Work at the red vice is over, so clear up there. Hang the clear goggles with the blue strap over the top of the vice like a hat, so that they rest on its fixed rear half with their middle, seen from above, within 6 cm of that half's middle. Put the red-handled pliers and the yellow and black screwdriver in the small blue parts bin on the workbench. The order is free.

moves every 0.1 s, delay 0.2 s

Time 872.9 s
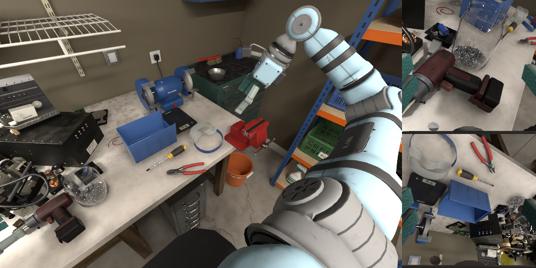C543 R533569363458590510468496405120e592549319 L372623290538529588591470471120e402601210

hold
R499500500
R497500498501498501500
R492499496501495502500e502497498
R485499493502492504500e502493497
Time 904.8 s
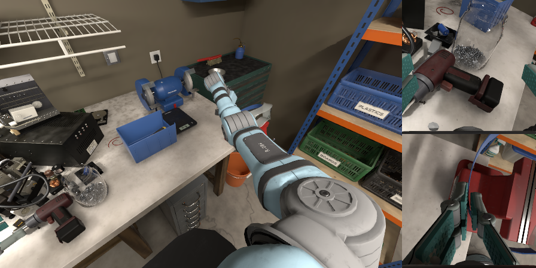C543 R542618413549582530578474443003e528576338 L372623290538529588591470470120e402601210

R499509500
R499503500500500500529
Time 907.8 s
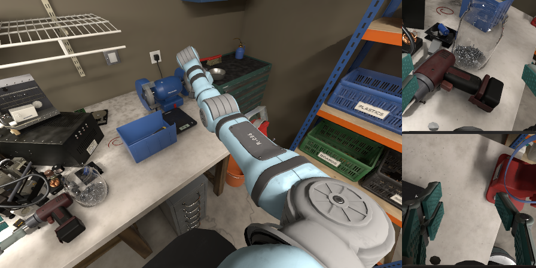C543 R512596414536585540585488449065e513562337 L372623290538529588591470470120e402601210

hold
hold
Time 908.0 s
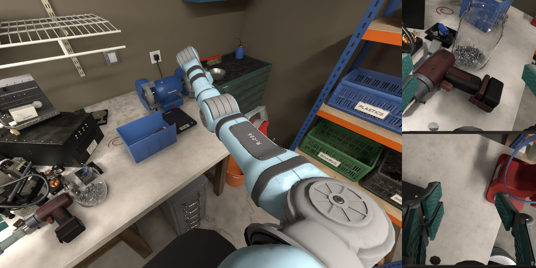C543 R512596414536585540585488449065e513562337 L372623290538529588591470470120e402601210

hold
hold
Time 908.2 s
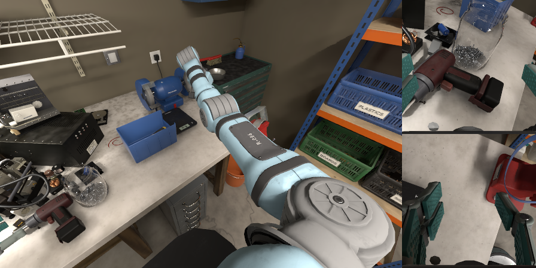C543 R512596414536584540585488449065e513562337 L372623290538529588591470470120e402601210

done
